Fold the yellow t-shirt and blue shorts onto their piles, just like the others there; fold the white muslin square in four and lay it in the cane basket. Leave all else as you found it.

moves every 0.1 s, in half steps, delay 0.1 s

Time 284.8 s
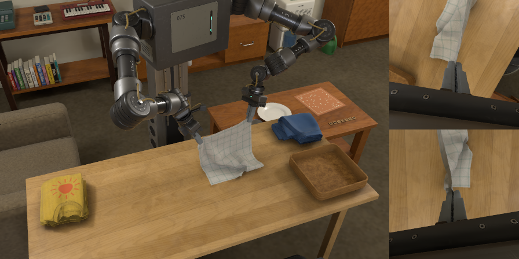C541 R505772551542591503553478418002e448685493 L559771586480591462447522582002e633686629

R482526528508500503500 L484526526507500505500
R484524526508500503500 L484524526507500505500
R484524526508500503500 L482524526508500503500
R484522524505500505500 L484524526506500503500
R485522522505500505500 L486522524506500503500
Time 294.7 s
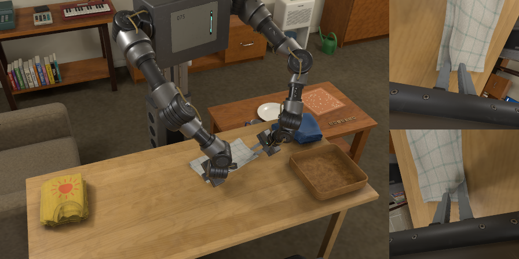C541 R515810540488579560549557434016e484705516 L567811579446579529451443566016e607703597

R517490480 L515490478
R515486478 L515484480
R515478480 L515476480
R513470482 L515470482
R512464484 L513466482
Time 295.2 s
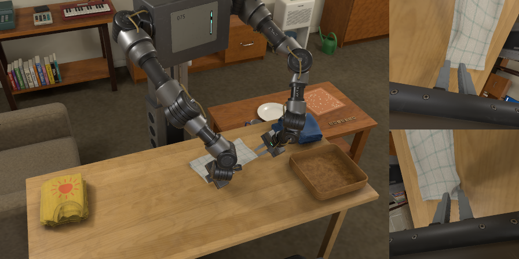C541 R519807535488579560549557434016e488704518 L571807573446579529451443566016e606701594

R510466487 L510466485
R505478493
L502492498
hold
hold
R499500504497496495500 L498498502496506499500
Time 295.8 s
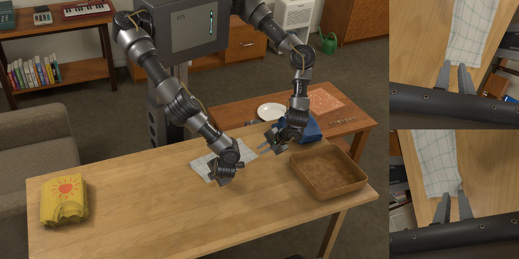C541 R520801533488579560549557434016e488699515 L573801571446579529451443566016e608696593

R501500508493490491500 L497494504494510499500
R501500510490488486500 L497492506492514497500
R502500512488488486500 L497492506492514497500
R500500512486488486500 L497492506492514497500
R502500514486486486500 L499490506490516497503
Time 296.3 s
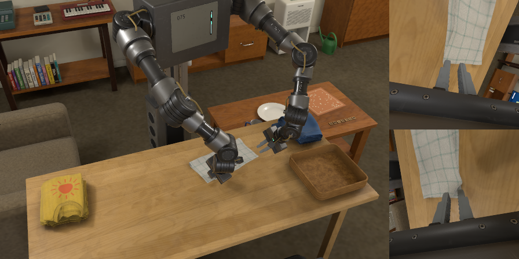C541 R520801535490584554558549435016e484697511 L573800572450581529456447572016e609694594

R502500514486484484500 L497492506490516497500
R502500516486484484500 L497492506490518499505
R500500516484484482500 L497492506490518499500
R500502516484484482500 L497492508490518497500
R499502518484482482500 L497492510488518496500
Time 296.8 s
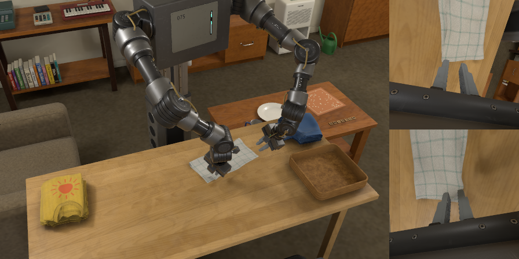C541 R521802539496591541572531438016e479694506 L572798573456585529467454583021e611690594

R499502518482482481500 L497494508488520496504e509494507
R497502520482482481500 L497494508488522496500
R499506520482482481500 L495494509488522496500
R497512522486480484500 L495494507488522496500
R497518524487480490500e497524510 L495496507488522496504e507494505
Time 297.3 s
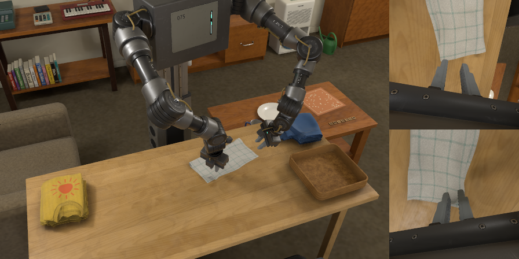C541 R521802544506596527585509448016e475694504 L571796575464589527481464591025e613688595

R497528524489478494500 L495496509486522496500
R497536520490480497500 L495496509486522496500
R497540508494486499500e503532519 L495496509486524496500
R495536493498492500500e488534514 L495498509486524496504
R487524478e479522503 L493498509486524496500e507502509
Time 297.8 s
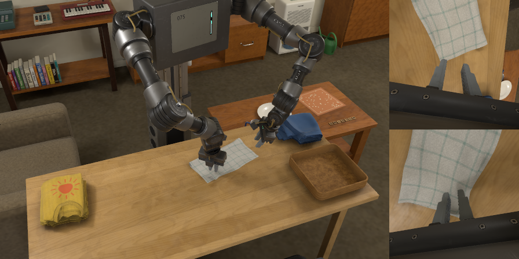C541 R520810548508598520593500463016e476700508 L570795578472593523499475597029e615686595

R485510465 L491498507486522496500e508512515
R485502462 L493500509486524496500
R486500460 L495500509486524496504
R484502457 L493502509488524496500e500504502
R484502459 L491502509490524497500e501514508
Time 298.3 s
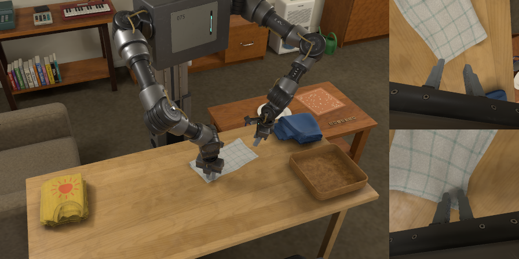C541 R517813540507598520593500464016e471702506 L568795580480597517519487597037e616686598

R483502461 L491502509492526497500e499514506
R485500465 L492504511493526495500
R487490466 L493506509491524495500
R486480468 L493508509490524497500
R490472472498500500500 L493508509492524497500
